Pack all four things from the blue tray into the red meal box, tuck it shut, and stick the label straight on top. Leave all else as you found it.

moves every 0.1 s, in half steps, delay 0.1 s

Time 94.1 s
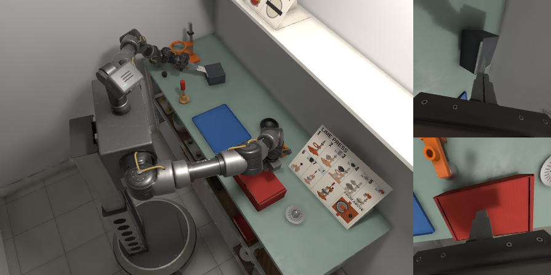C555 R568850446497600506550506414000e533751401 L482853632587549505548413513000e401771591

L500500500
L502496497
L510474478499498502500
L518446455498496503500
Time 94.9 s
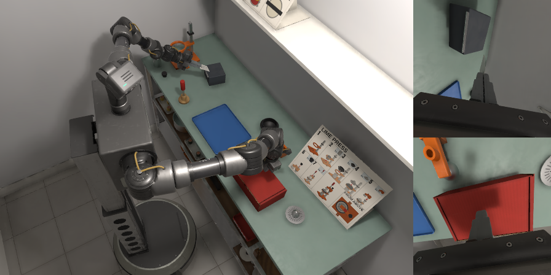C555 R568850446497600506550507414000e533751401 L489836615584553509551416517000e390753593

L553444401496494507500
L560464396496494507500
L566480393497494505500
L567490391497494505500
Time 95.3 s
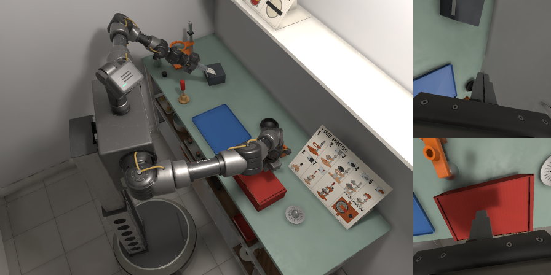C555 R568850446497600506550506414000e533751401 L500827595582557512554418521000e391752593

L568496389497494505500
L567496391496494507500e582530504
L569494392496494507500e596530501
L569492392499494506500e609530494
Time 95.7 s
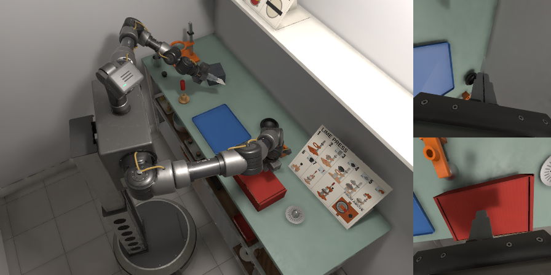C555 R568850446497600506550506414000e533751401 L514826572578560514556421525000e407758594

L567496391499494506500e617532487
L567494391497494505500e630524476
L567494391496494507500
L567494391496492507500
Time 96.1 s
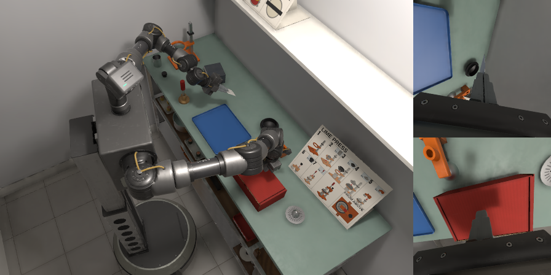C555 R568850446497600506550506414000e533751401 L527825550575564516558424529000e433764589

L567496391497492505500
L564500389499492506500
L556508387499494506500e648504402
L546516384497494505500e633506393
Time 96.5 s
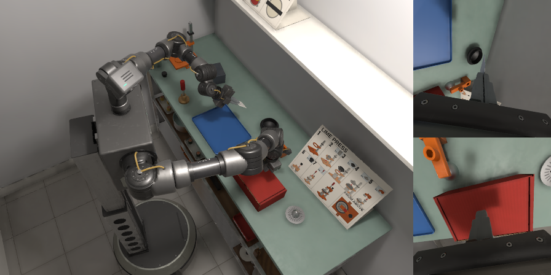C555 R568850446497600506550506414000e533751401 L540825527572567518559427533000e464766573

L535528380e613518387
L527536378e604506379
L522540377e598486373
L523538380e587476368
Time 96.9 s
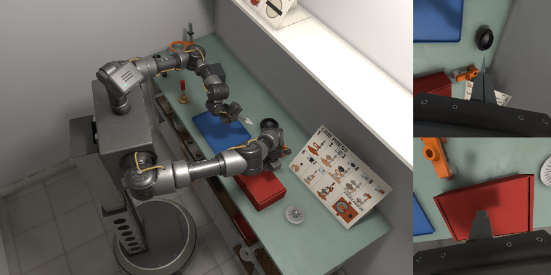C555 R568850446497600506550506414000e533751401 L546831503571568519560428535000e485766549

L521538379e566500369
L521538379e546520372
L520540378e532530376
L520540381
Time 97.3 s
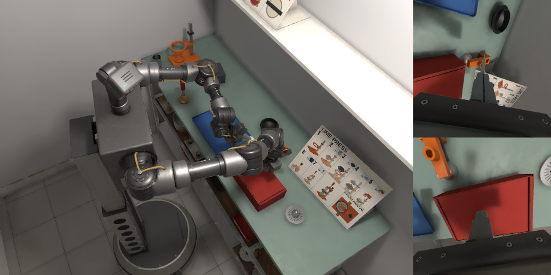C555 R568850446497600506550507414000e533751401 L551839478571568519560428535000e496768523

L521538379502500497500
L523536380506500490500
L524536378508502486500
L521538384509502484500e480538375
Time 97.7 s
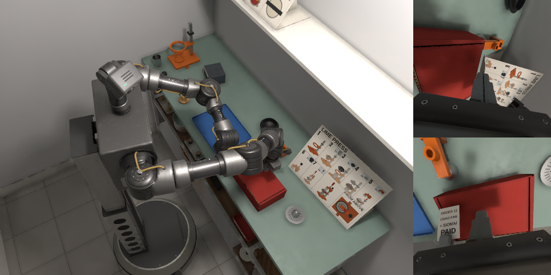C555 R568850446497600506550506414000e533751401 L555847453574563521556423532000e496775496

L515548412509500484500e473546405
L506558444508500486500e468552434
L499548477e477540471
L497532494502502497500e488524493
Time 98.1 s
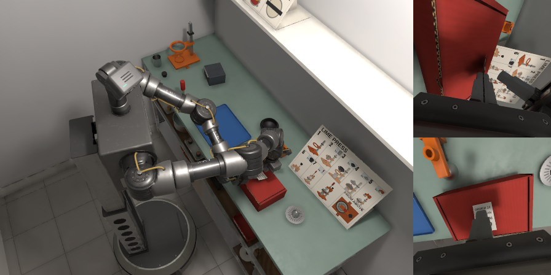C555 R568850446497600506550507414000e533751401 L557857440580555525549417528000e491784481

L497520501e494516503
L497516501e495512504
hold
hold
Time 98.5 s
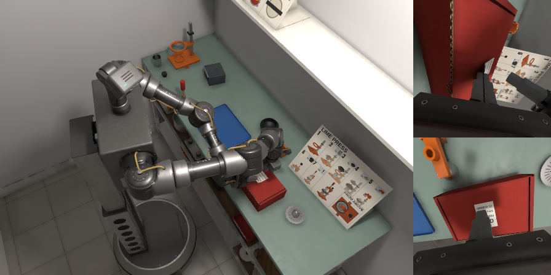C555 R568850446497600506550507414000e533751401 L557860440580555524548417528000e490787481

hold
hold
hold
hold
L496500503
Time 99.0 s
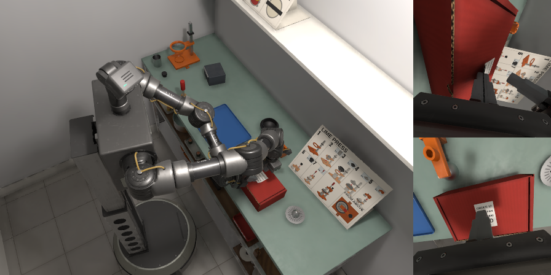C555 R568850446497600506550507414000e533751401 L557860440580555524548417528000e490787481

hold
hold
hold
R497522498
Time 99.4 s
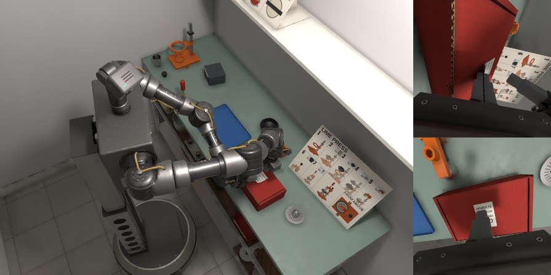C555 R568850446497600506550507414000e533751401 L556860440580555524548417528000e490787482

R494544494
R493558492498500499500 L500500500
R498552492
R497538496498500499500
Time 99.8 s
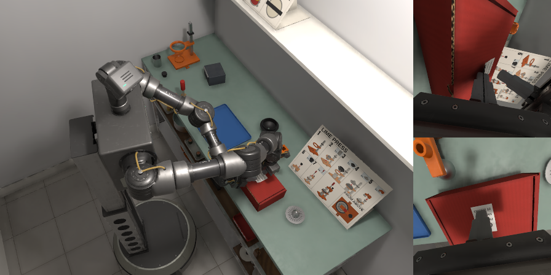C555 R567859445497600505550506414000e532758402 L556860440580555524548417528000e490787482

R498520499
R500508500
R498506499
R498506499
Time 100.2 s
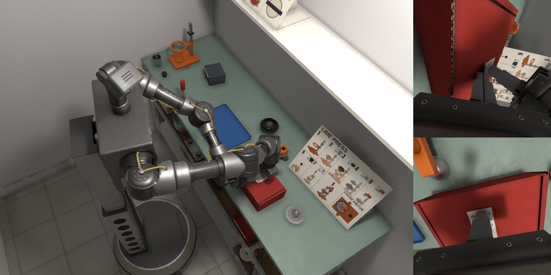C555 R567863445498600505550505413000e532760403 L556860440580555524548417528000e490787482

hold
hold
L500500500500500500510
hold
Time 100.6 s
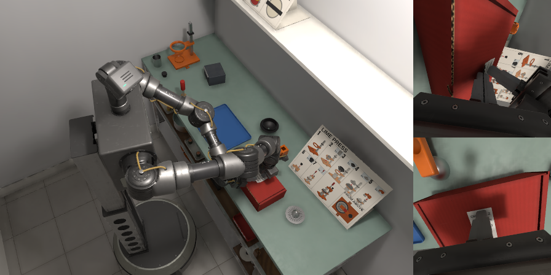C555 R567863445498600505550505413000e532760403 L556860440580555524548417528000e490787482

hold
hold
L490496497
L479488493e497512519
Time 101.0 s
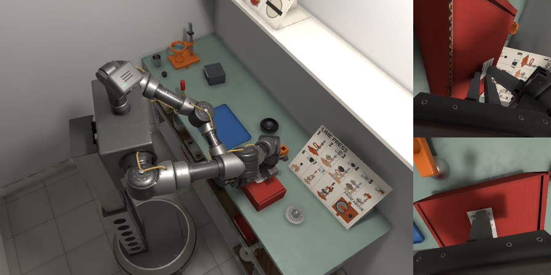C555 R567863445498600505550505413000e532760403 L557860440580554524548417527010e490787482

Re497512501 L473480492e495518525
L470476492
L463470509500500500514
L455462537
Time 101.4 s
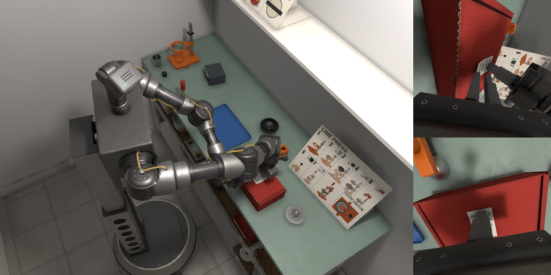C555 R567863445498600505550505413000e531761403 L550856438580555524549417528010e489791488

R498500499 L450454561500500500530
R495492497 L449450575
R486488492 L448450577500498500523
R473492483 L447448576501498498500
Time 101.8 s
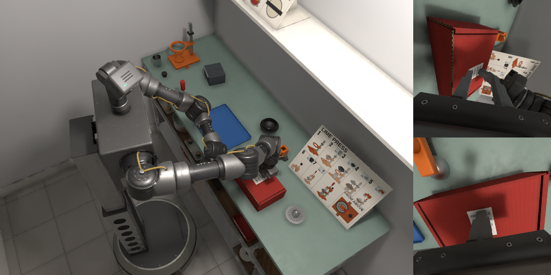C555 R566862444498600505550505413000e532760400 L540846450580556523549418528047e480804506

R471502482 L458458559
R483514489 L478478531
R495516497
R500512500
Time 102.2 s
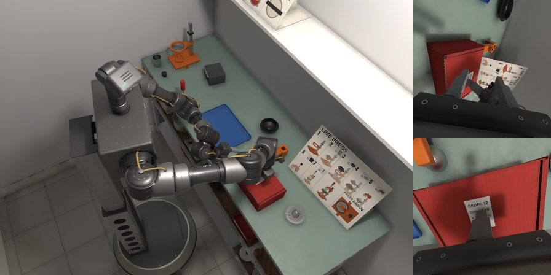C555 R562863442498600505550505413000e533760396 L533839460580555524549417528054e472812514

R500502500
R499492497
R489488491
R472490484 L500500500
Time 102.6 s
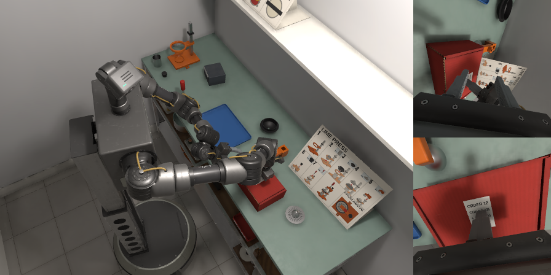C555 R562862441498600505550505413000e534759394 L534840460580555524548417528054e472812513

R469502483
R482514488
R495518497
hold
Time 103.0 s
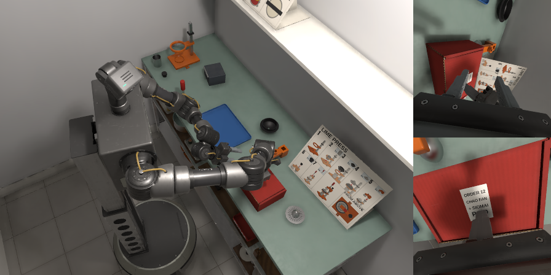C555 R557863439498600505550505413000e535759391 L534840460580555524548417528054e472812513

hold
hold
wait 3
L503502502
hold
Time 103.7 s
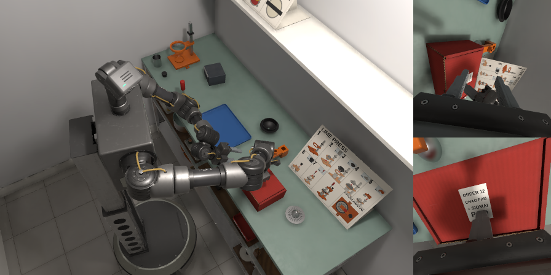C555 R557863439498600505550505413000e535759391 L534840460580555524548417528054e472812513

hold
hold
R501480503
R503452499499500502529
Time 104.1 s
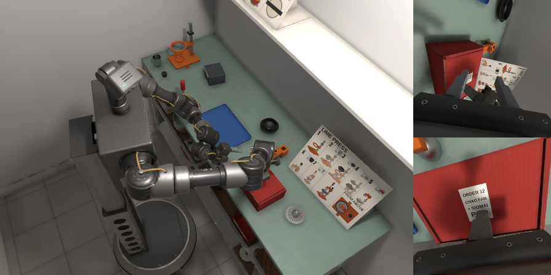C555 R557862439498600505550505413000e535758390 L534840460580555524548417528054e472812514

R509428484500500500500
R512422466500500500540
R519424444500500500539
R523434437500500500540
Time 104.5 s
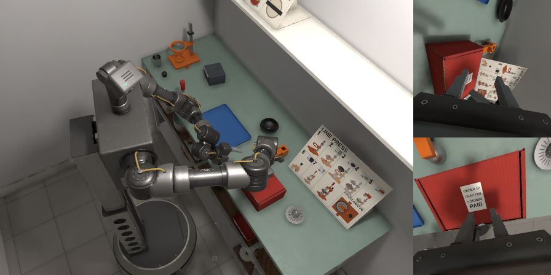C555 R560847433498600504550505413046e537748382 L534840461580555524548417528054e472812514

R525444438499500502530
R523454451e502458460
R514472471
R503490490500500500500
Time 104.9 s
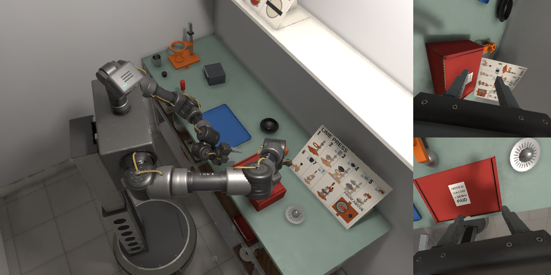C555 R564838423497600504550505413076e537740373 L534840460580555524548417528054e473811514

R498500499
hold
hold
hold
hold
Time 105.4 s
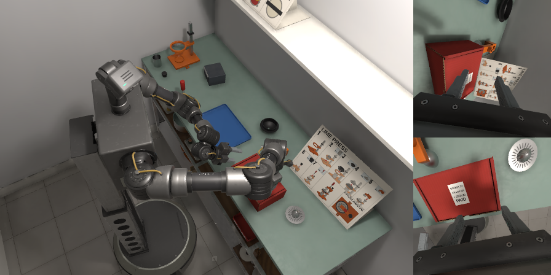C555 R564838423498600504550505413076e537740373 L534840460580555524548417528054e473811514

hold
hold
hold
hold
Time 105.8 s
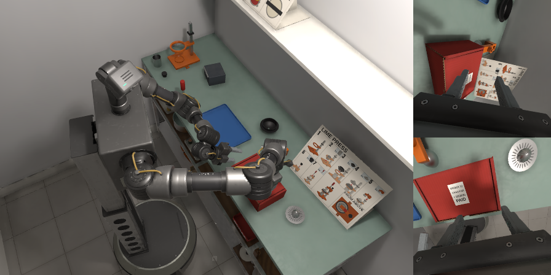C555 R564838423498600504550505413076e537740373 L534840460580555524548417528054e473811514

hold
hold
hold
hold
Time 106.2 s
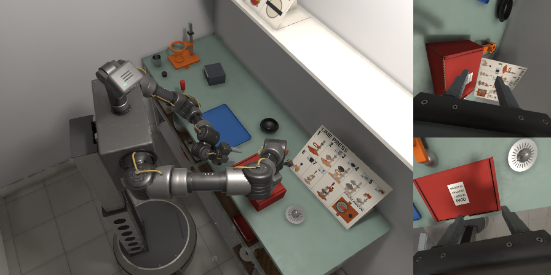C555 R564838423498600504550505413076e537740373 L534840460580555524548417528054e473811514

done
